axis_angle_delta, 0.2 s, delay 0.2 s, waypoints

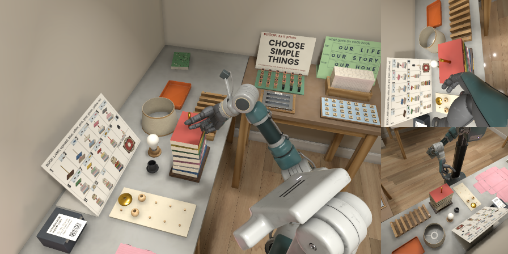R 507 -402 347, 68 66 -33, 21 -60 -77, 63, tips 15 8 124, 24 86 125, 6 86 125, -10 41 66, -21 39 60. Base. Camera 103 239 1054, 38 -61 -69, -85 -52 -1

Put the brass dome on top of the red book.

position: 3.8 5.7 -0.6; rotation: -0.72 -0.13 0.69 18.2; gripper: 6.3; thumb: 0.0 0.0 0.0; index: 0.0 0.1 0.0; middle: 0.0 0.0 0.0; ring: 0.0 0.0 -0.1; little: 0.0 0.0 0.0
base: 0.0 0.0 0.0
